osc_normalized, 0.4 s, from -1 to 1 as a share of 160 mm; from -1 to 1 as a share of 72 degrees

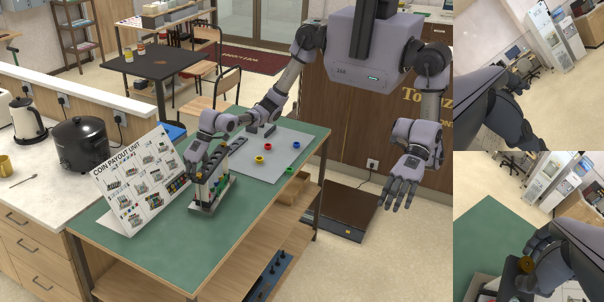R 547 -391 202, -1 -2 -100, 100 2 -1, 36, tips 15 21 124, 23 71 125, 5 72 125, -11 40 66, -27 38 59. L 470 293 367, 33 -4 -94, -94 -3 -33, 96, tips 15 12 123, 26 -105 124, 5 -106 125, -16 -106 122, -40 -102 103. Base. Camera 1458 512 1116, -65 -54 -53, -63 78 -3

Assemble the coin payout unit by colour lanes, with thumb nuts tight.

[-0.003, -0.006, 0.001, 0.004, 0.004, 0.644, 0.26, 0.000, 0.000, 0.000, 0.003, 0.006, 0.000, 0.000, 0.000, 0.000, 0.000, 0.000, 0.000, 0.000, 0.000, 0.000, 0.000, 0.000, 0.000, 0.000, 0.000, 0.000, -1.00, 0.000, 0.000, 0.000, 0.000, 0.000, 0.000, 0.000, 0.000, 0.000, 0.000, 0.000, 0.000, 0.000, 0.000, 0.000, 0.000, 0.000, 0.000]
